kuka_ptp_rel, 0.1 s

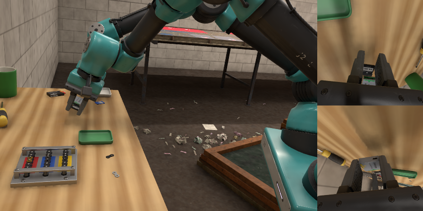R joints -14 59 65 16 43 -106, 790 -6 909, 19 55 -81, -92 -19 -34, 34. L joints -16 51 93 -56 36 -18, 755 93 905, 33 9 -94, 91 22 35, 23. Camera 384 822 1215, 16 -93 -33, -97 -20 11

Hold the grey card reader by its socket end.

R: GRIP(0.0)
L: GRIP(0.0)
